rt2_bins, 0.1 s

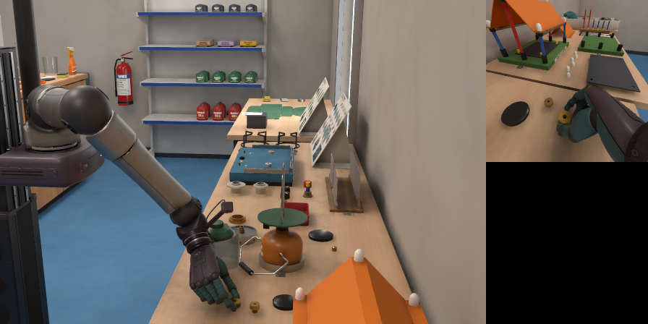R 559 -248 14, 57 -2 -82, -4 -100 0, 18, tips 16 24 125, 16 70 126, 6 43 74, -10 40 66, -21 39 59. Base. Camera 679 -1325 632, -9 96 -27, 100 9 0

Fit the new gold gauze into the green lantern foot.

0 128 128 128 128 128 128 227 128 129 128 128 128 128 128 128 128 128 128 128 128 128 128 128 128 128
